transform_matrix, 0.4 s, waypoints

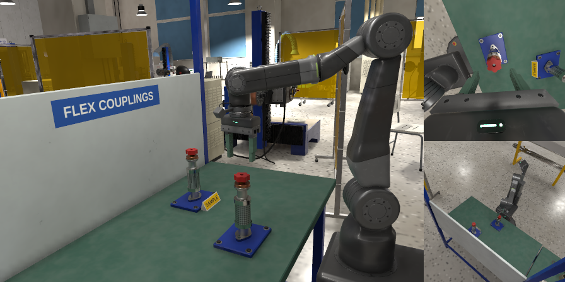R 411 74 286, 0 0 -100, 99 -17 0, 70. Base. Camera 11 912 580, 50 -83 -26, -86 -50 -5
matrix: 0.171 0.985 0.003 0.411 0.985 -0.171 0.001 0.074 0.001 0.003 -1.000 0.286; gripper: 0.070
base: 0.000 0.000 0.000

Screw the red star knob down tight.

matrix: 0.169 0.986 0.000 0.411 0.986 -0.169 0.000 0.074 0.000 0.000 -1.000 0.332
